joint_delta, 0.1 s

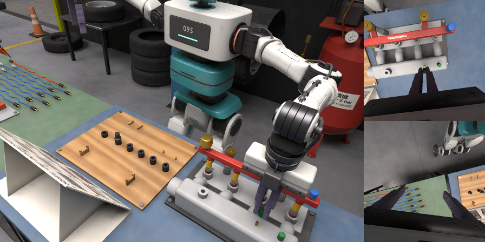R joints 166 74 -138 97 -69 114 -145, 349 -460 308, 0 0 -100, 26 97 0, 128. L joints 91 64 -80 60 85 -100 4, 499 552 138, 0 0 -100, -13 99 0, 11. Torso joints 389. Base. Camera 897 636 651, -61 -53 -60, -67 74 4

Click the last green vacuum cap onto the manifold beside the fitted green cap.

L494501500502501505502489
